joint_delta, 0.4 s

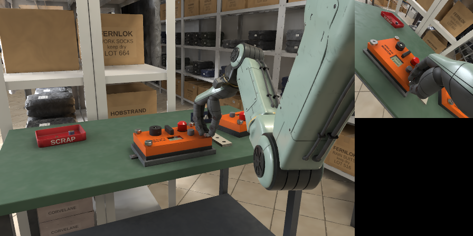R joints 19 21 102 21 -92 -30, 654 -99 76, -1 0 -100, 95 31 -1, 9, tips 14 42 147, 32 69 150, 8 72 149, -13 50 68. Torso joints 661. Base. Camera -111 281 367, 90 -33 -28, -34 -94 0

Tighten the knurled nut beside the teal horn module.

R484482529444522587491t511519493i496491496m499489495r500501498 B500500500
